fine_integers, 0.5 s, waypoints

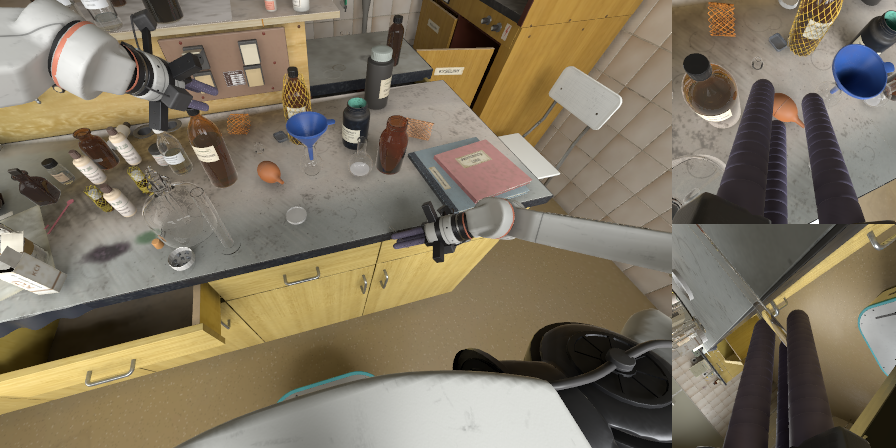R 452 -280 1, 36 65 -67, 19 -75 -63, 13. L 716 104 321, 67 -38 -64, -17 -91 37, 28. Camera 124 -20 628, 55 -15 -82, -26 -97 0
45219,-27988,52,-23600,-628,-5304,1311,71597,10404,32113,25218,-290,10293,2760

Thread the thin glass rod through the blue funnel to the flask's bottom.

45690,-27700,6615,-23375,812,-4484,855,71582,10399,32121,25221,-292,10293,2760
